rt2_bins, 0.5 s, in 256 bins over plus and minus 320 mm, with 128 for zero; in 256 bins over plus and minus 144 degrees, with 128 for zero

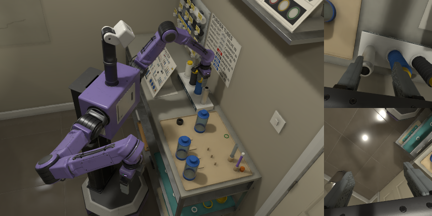R 380 -409 400, 0 0 -100, 0 100 0, 94. L 406 511 220, 1 0 -100, -69 72 0, 56. Base. Camera 644 -883 1366, -23 66 -72, 91 40 7

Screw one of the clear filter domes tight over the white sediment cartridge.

0 128 128 128 128 128 128 0 143 71 127 128 128 134 104 128 128 128
